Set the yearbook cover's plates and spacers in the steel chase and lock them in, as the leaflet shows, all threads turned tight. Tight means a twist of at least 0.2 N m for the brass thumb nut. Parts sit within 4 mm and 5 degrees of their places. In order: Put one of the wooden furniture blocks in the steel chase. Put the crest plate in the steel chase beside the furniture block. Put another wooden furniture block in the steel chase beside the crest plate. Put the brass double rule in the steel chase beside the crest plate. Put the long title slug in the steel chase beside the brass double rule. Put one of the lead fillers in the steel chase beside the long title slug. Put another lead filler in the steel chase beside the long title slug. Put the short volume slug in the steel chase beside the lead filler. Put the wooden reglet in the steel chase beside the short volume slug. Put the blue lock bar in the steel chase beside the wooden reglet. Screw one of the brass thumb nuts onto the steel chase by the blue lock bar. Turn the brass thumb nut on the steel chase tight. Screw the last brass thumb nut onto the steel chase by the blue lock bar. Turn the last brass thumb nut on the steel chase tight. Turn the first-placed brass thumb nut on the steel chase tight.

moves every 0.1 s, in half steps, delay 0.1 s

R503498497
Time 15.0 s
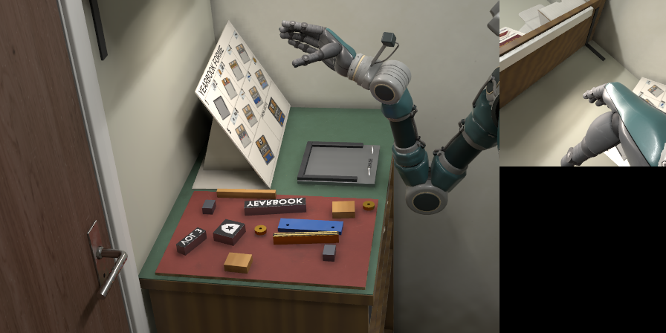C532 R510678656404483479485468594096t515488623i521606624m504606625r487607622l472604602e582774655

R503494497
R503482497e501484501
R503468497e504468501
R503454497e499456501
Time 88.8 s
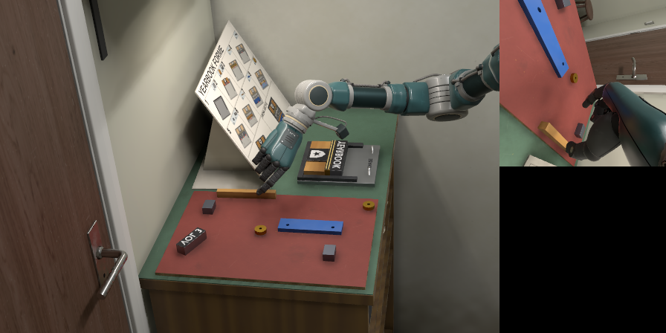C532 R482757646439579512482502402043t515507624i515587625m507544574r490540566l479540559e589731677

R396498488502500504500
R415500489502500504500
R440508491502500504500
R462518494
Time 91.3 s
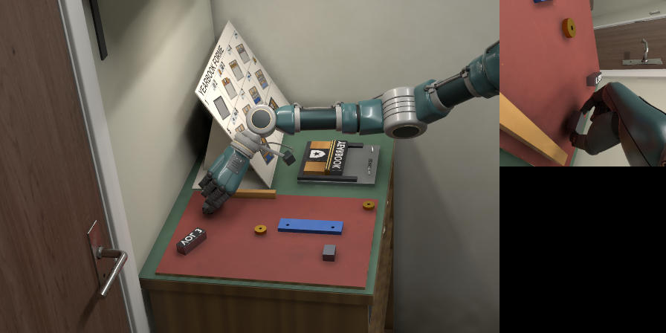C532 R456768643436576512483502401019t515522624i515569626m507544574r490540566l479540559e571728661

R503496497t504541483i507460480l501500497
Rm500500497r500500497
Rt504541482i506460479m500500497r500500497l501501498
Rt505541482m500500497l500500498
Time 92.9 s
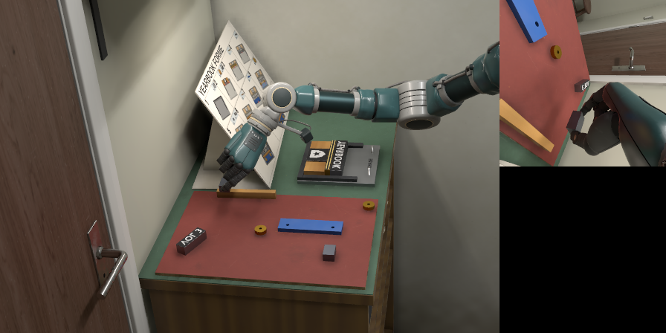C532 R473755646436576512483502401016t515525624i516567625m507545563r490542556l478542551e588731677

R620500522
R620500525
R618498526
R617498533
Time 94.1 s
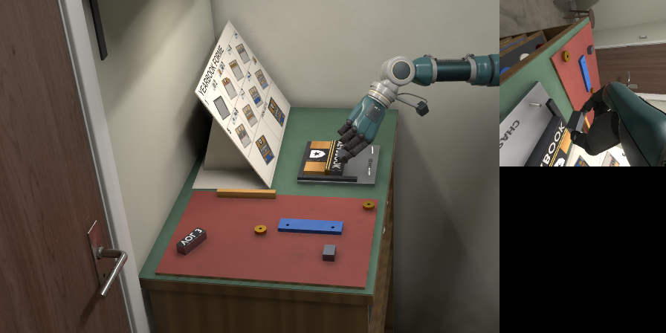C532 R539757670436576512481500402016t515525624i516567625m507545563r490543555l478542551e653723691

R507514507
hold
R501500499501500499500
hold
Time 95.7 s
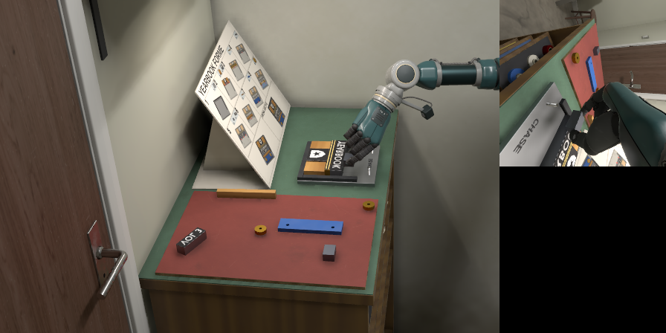C532 R540761671437577512481500402016t517525624i515567625m507545563r490543555l478542551e653724690

R501522496
R501526499
R501524499
R500516494
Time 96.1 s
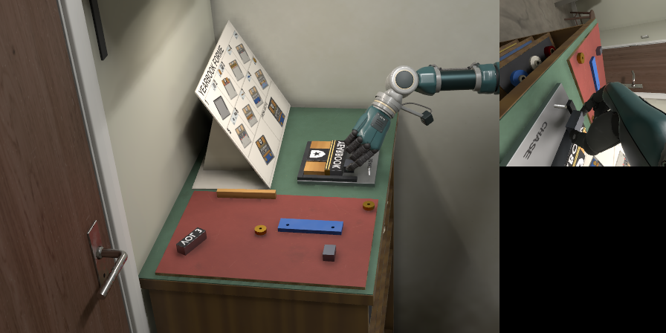C532 R540766671437577511481499402016t517525624i515567625m507545563r490543555l478542551e653726689

R497508492
hold
R497500497
hold
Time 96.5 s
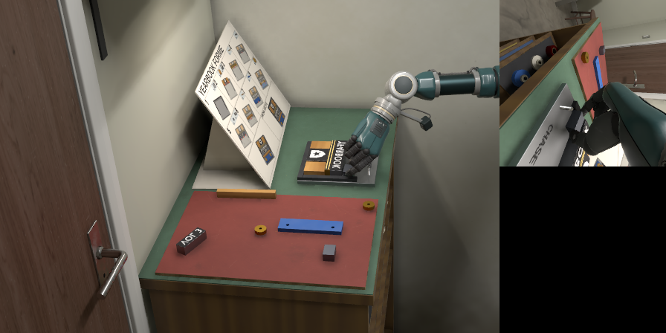C532 R540768670437577511481499402016t517525624i515566625m507545563r490543555l478542551e652727689

hold
hold
R499502499t501522494i503478493
Rt500501500i500499500
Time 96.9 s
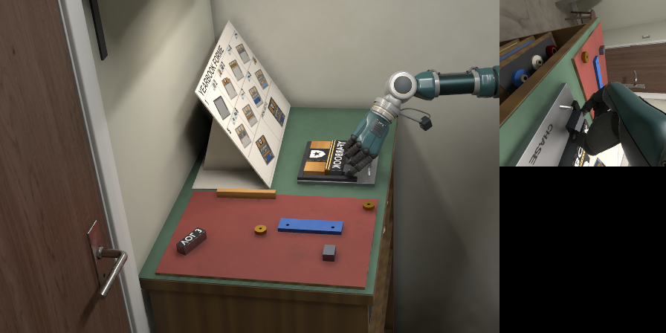C532 R539768670437577511481499402016t517524624i515566625m507545563r490543555l478542551e652727689

Rt500499500i500501500
R500498497t500499500i500501500
R500482497t501499500i501502500
R498464496t500498500i501502500
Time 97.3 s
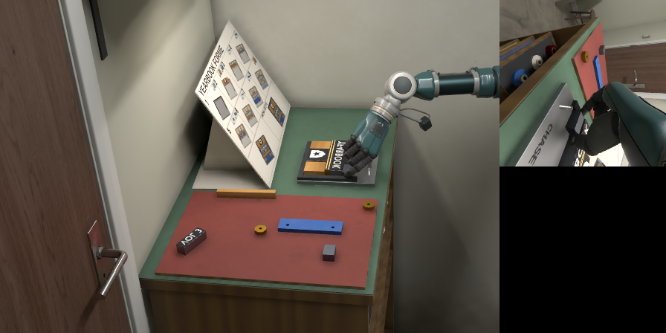C532 R539767670437577511481499402021t517521624i515569625m507545563r490543555l478542551e652726689

R498452484501502499500t499493500i500508500m500499504r500498504l501498503
R496452472t499489500i500513500m500499506l500499503
R490468449500500497500t499488500i500515500m500500506r500498507l501497504
R484486427500500494500t499492500i500509500m500500506l501499505
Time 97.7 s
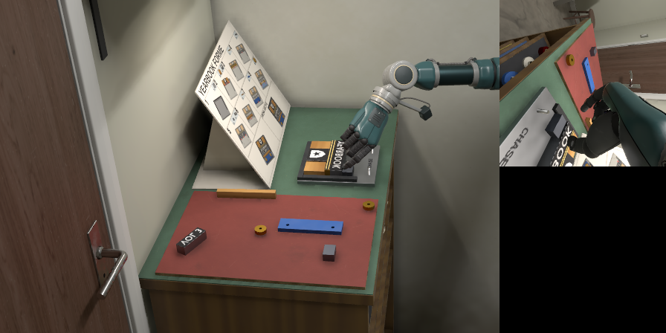C532 R538758664438578512480500402037t516511625i515582626m507544568r490541560l478540554e649723692

R479496403500500492500t499496500m500500505l500500503
R475498386498500490500m500499504r500500502l500500503
R475498378497500492500r500500502e422538484
R475498375497500492500e417564460
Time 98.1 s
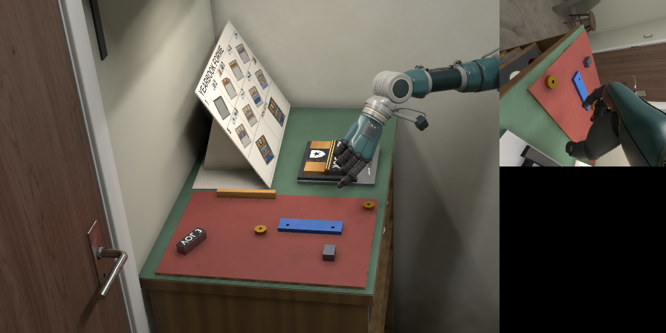C532 R532757642444582512480500402042t515507624i515586626m507543574r490540564l479539558e635726693

R473498374497498492500r500500502l500500501e409572445
R473496374498498490500e406568434
R475496375498500490500e407562424
R476498379498500490500e414552419
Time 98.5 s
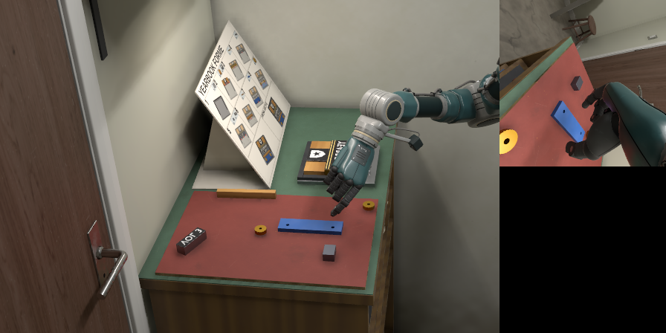C532 R526757615450586510481501402042t515507625i515586626m507543574r490540566l478539559e615741679

R480498393498500493500
R483500413498500496500
R488510440498500496500
R495518462
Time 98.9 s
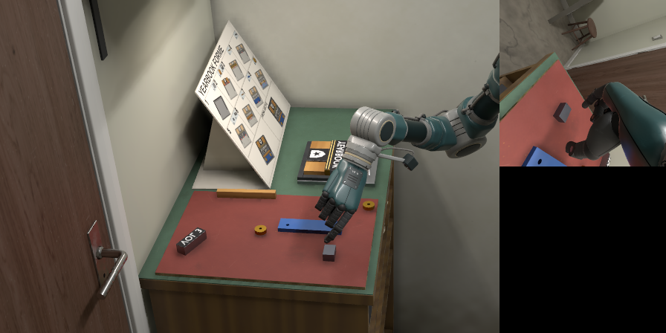C532 R522757596454588510481501402042t515507625i515586626m507543574r490540566l478539559e602747665

R499514480
R501506493
hold
hold
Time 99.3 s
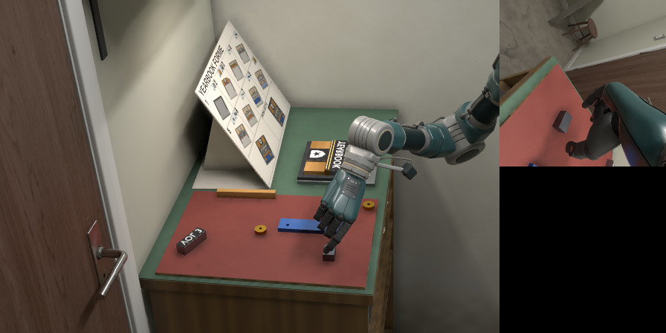C532 R522759593454588510481501402042t515507625i515586626m507543574r490540566l478539559e601748663

R501508499t500504500i500496500
R501516499
R503520497500498500500t500504500i500496500
R503518497t500504500i500495500
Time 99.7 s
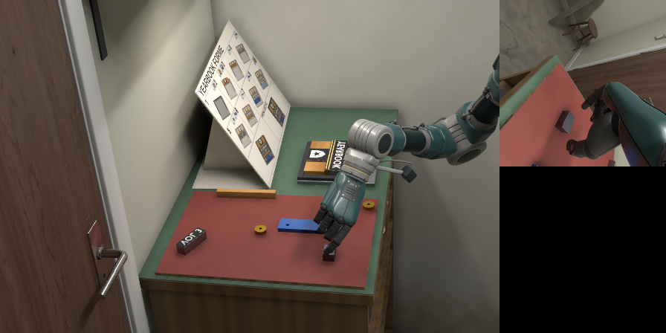C532 R522762593454588509482501402037t515511625i515582626m507543574r490540566l478539559e603749664

R501518499i500495500
R501518499t500503500i500495500
R501518499t500504500i500495500
R501516499t500504500i500495500
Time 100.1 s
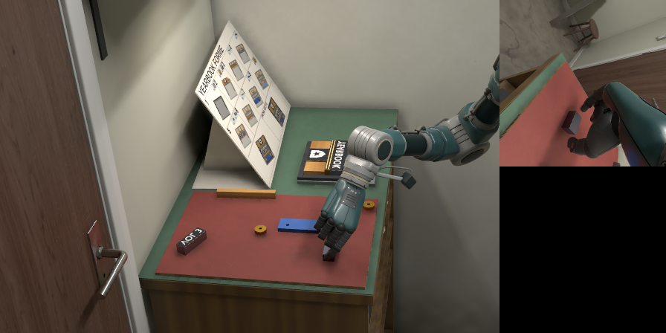C532 R522766593454588509482501402029t515515625i515575626m507543574r490540566l478539559e604749664

R501510499t500504500i500494500
Rt500504500i500494500
Rt500504500i500494500
Rt500505500i500497500
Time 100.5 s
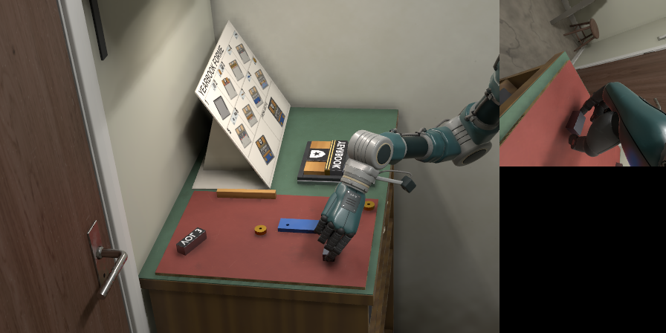C532 R522767593454588509482501402021t515520625i515569626m507543574r490540566l478539559e605749664

Rt500505500i500500499
Rt500501500i500498500
Rt501515496i502482495m500500499r500500498l501500499
Rt502530490i505467487m500500497r500500497l501500497
Rt504542482i508459478m500500497
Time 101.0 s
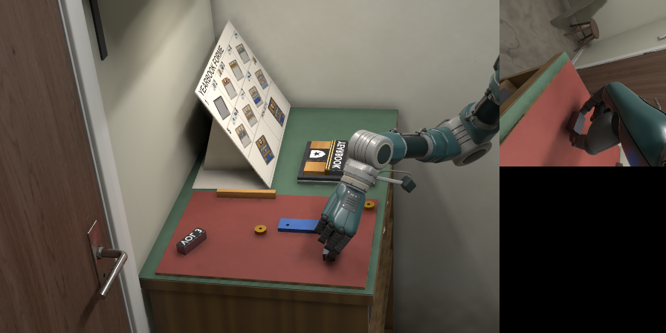C532 R522768593454588509482501402017t516523624i515566625m507543573r490540565l479539559e605749664

R503494497m500500497r500500497l500500497
R503488497i507460479m500500497r500500497
R501474499500500500500m500500497l500501498
R501460501i508459478m500500497r499500497l501501498
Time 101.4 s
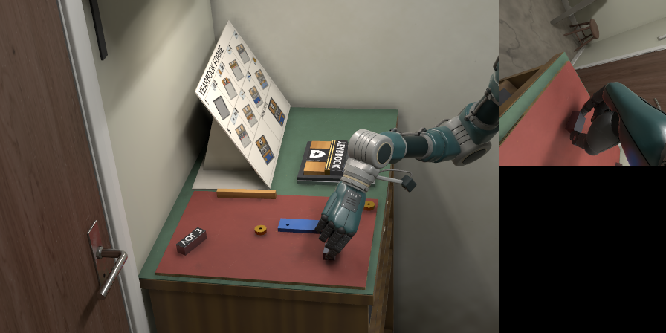C532 R522766593454588509482501402015t515524624i515566625m507543569r491540561l479539555e604749664

R505446513e485490508
R509442528m500500497r500501497l500501498
R514460552
R518480574
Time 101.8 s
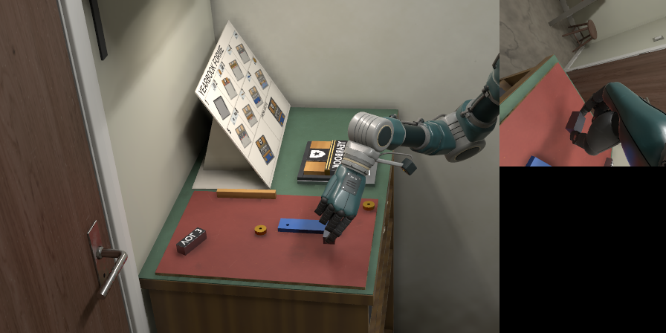C532 R523755598454588509482500402015t515524624i515566625m507543565r490541558l479541553e603746669

R523494595m500501498r500501498l500501499
R526498610e572456576
R528498617e579448574
R528498619m500501499r499501499l500500499e579440568
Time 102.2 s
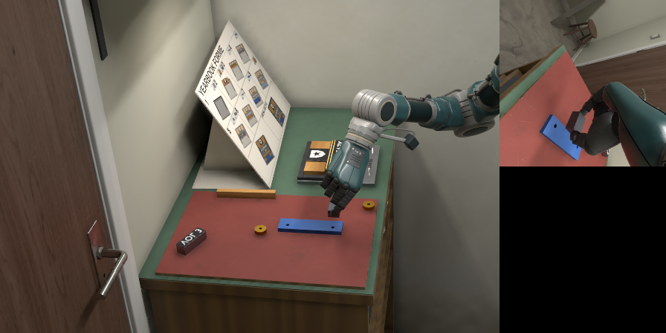C532 R528755620454588509482500402016t515524624i515566625m507544563r490542556l478542551e618736684

R528498619501500499500e578438560
R526500618e574440547
R526498618e569448535
R526498618
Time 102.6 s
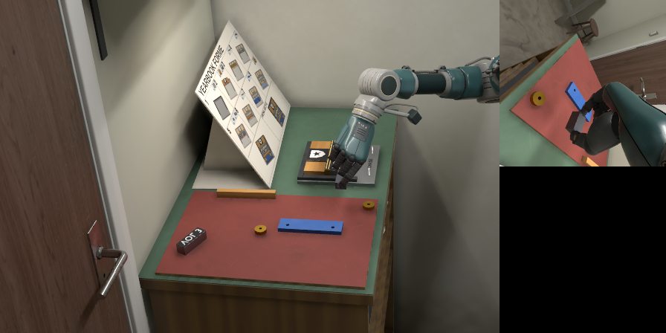C532 R534755647455589509482500402016t515524624i515566625m507545562r490543556l478542551e634724695

R526498618
R528500619
R529500618
R528500614
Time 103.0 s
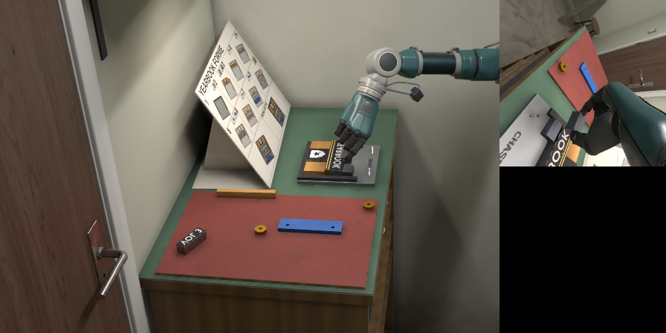C532 R540755673455589509481500402016t515524624i515566625m507545562r490543556l478542551e643720696

R524500600
R521506580
R516518553
R509528531
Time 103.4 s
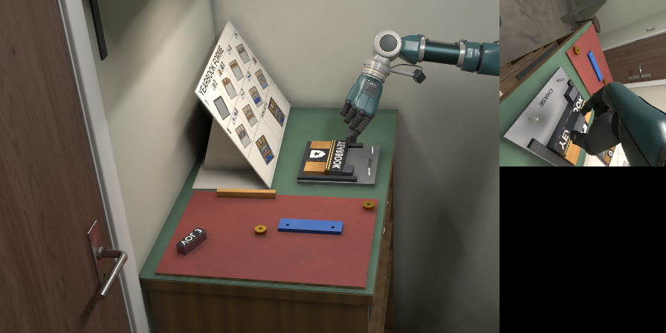C532 R544757693455589509481500402016t515524624i515566625m507545562r490543556l478542551e645720695

R505522513
hold
hold
hold
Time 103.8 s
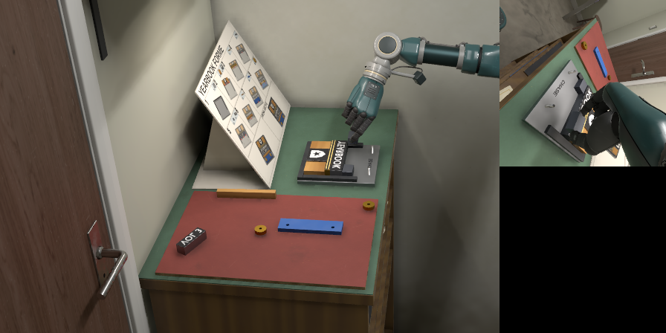C532 R545760696455589509481501402016t515524624i515566625m507545562r490543556l478542551e645720695

hold
R503502497501500501500
R501508496
R501516496501502501500
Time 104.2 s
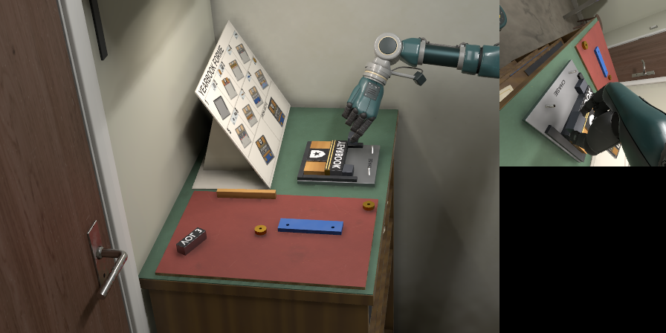C532 R545761696455589510481501402016t515524624i515566625m507545562r490543556l478542551e645721695

R503522497
R503526497
R501524499e500504497
R501516501e497500500
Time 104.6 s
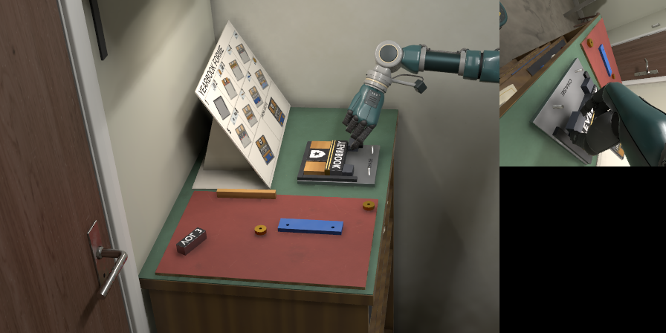C532 R545767696455589510480502402016t515524624i515566625m507545562r490543556l478542551e646723694

R502506504
R497500503
hold
R497498500
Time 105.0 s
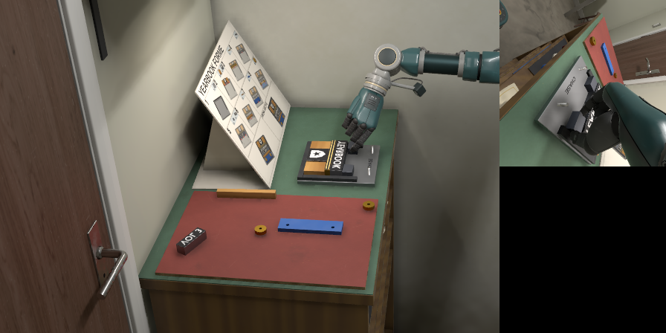C532 R544768696455589510481501402016t516524624i515566625m507545562r490543556l478542551e645723694

hold
hold
hold
R501500499t502522493i504477492
R501502499t500499500i500499500
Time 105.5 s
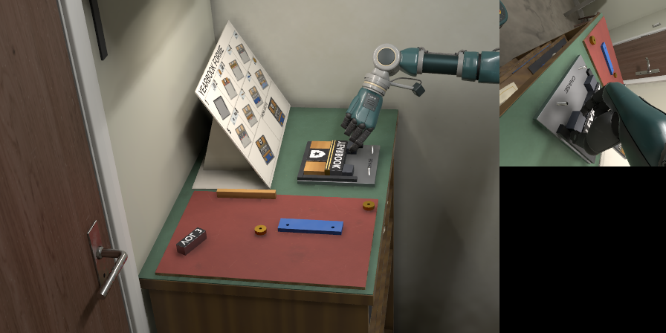C532 R544768696455589510481501402016t516524624i516567625m507545562r490543556l478542551e645723694

R503500500i499501500
R503496500t500499500i499501500
R501482499t501498500i500501500
R500466494t500498500i500501500
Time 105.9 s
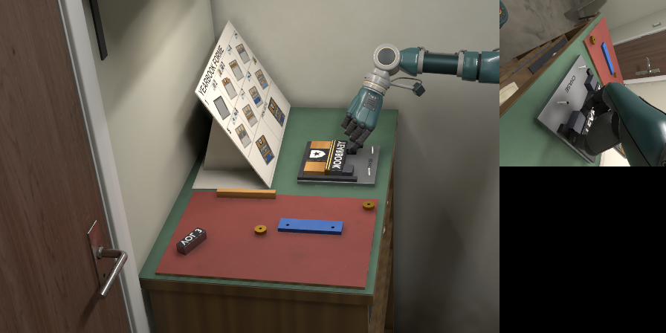C532 R544767697455589510480502402020t515522624i515570626m507545562r490543556l478542551e645722694

R493454488t500493500i500507499m500499504r500500503l500499503
R481454479499502501500t500489500i500512500m500498507r500499503
R464468466499504501500t500486500i500516500m500498507r500498507l501498506
R449488449500508500500t500485500i500517500m499500506r500499504l500499503
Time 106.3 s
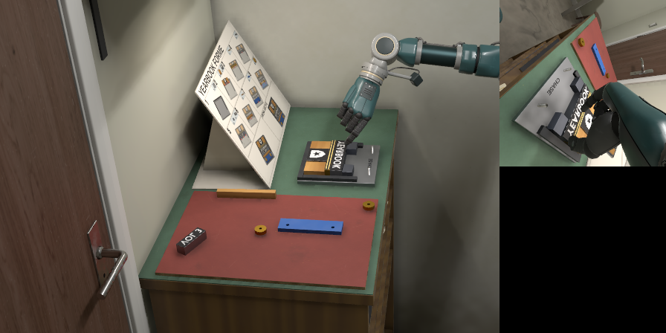C532 R540759693455588511479501402036t515511624i515582626m507543569r490541560l478540554e642720696

R431496436501510501500t500484500i500517500m499500505r500500504l500500503
R418498423500512503500t500483499i501516498r500500502l500500502
R411498417500512503500t500487499m500500502r500500502
R410496415500512503500i500504499r500500502l501500501
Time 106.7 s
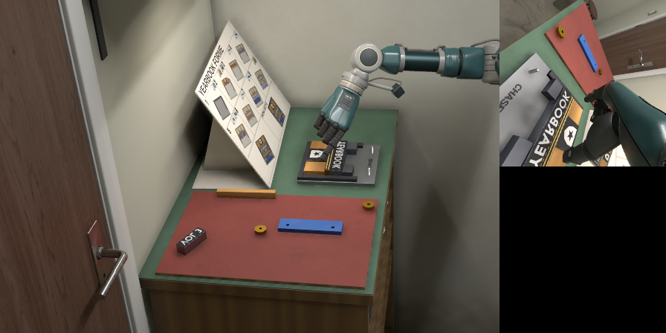C532 R523758678455588515471502404066t515490624i516601625m506543574r490541564l478540558e629720697

R410496415500512503500l501500501e411540469
R408498414499512504500
R409498412499512504500r500499501
R409498412502512504500l500499501
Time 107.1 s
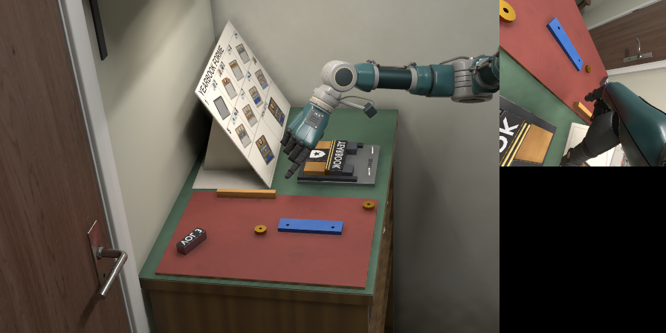C532 R503757660455587519463501407070t515488623i515603625m506543574r490541566l479540559e609729689

R409498412502512504500
R408498414500514503500
R408498414500514503500
R409498412500512503500
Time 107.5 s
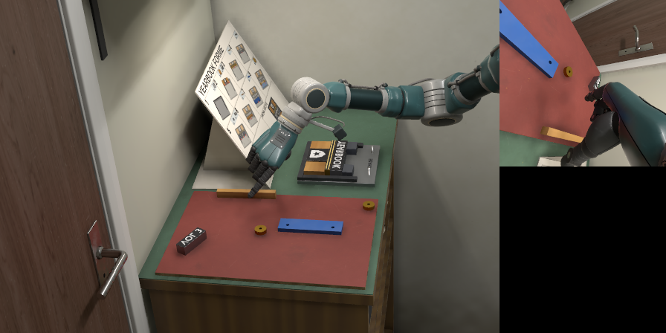C532 R482757642456587524454502411070t515488623i515603624m506543574r490540566l478539560e589733675

R409498412502512504500
R411498414502512504500
R411498414500512503500
R414498416501512501500
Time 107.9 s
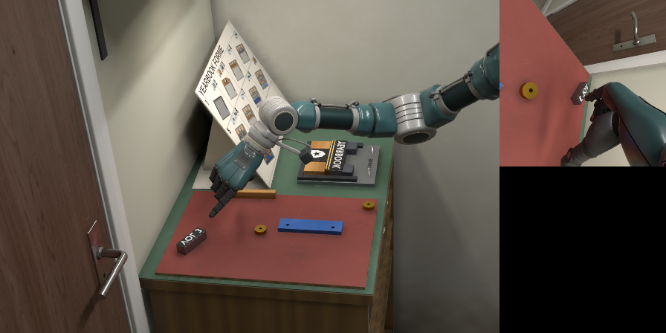C532 R463756625457586528447501415070t515488623i515603624m506543574r490540566l478539560e571731657

R424498426501510501500
R439500440502508504500
R460510457500506503500
R476520472501504501500
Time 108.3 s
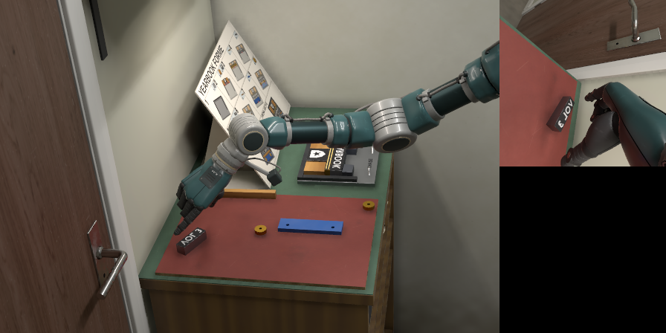C532 R449757612458585532442502419070t515488623i515603624m506543574r490540566l478539560e560724642

R490516485
hold
hold
hold
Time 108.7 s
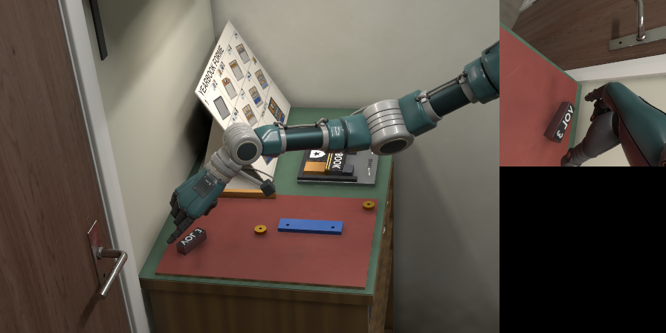C532 R447759611458585533441502419070t515488623i515603624m506543574r490540566l478539560e559724640

hold
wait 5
R503498497e495484517
Re490470531
R503496500e490466534
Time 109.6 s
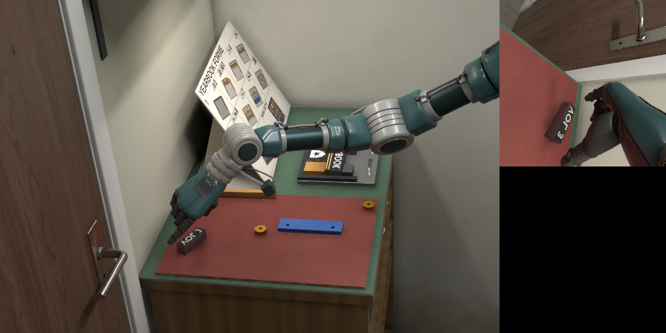C532 R448759610458585533441502419070t515488623i515603624m506543574r490540566l478539560e558721643

Re490466529
Re488464524
Re488462522
R503498497497500500500e488462519
